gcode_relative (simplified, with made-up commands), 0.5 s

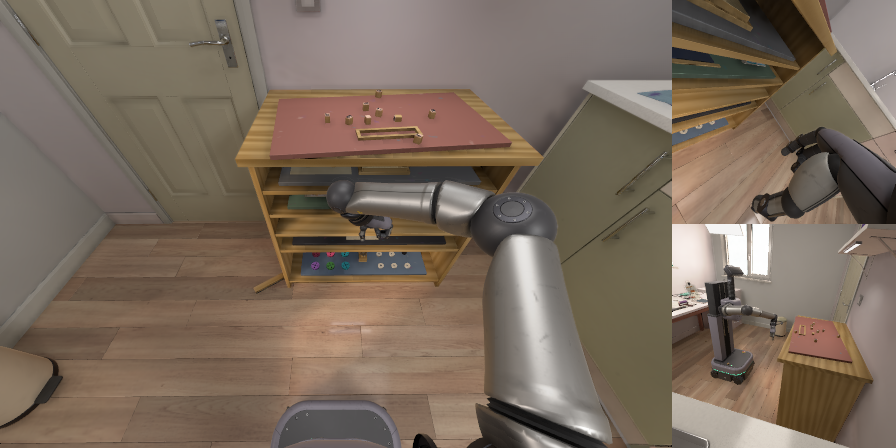R 541 -110 710, 1 -1 -100, 20 -98 2, 39, tips 13 4 104, 13 74 106, 5 37 62, -8 34 55. Base. Head 0 48. Camera 130 -1 1217, 67 0 -74, 0 -100 0

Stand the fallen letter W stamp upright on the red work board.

G91 G1 X-87.8 Y-32.6 Z-158.0 A-1.7 B-6.5 C-15.4 S39.6
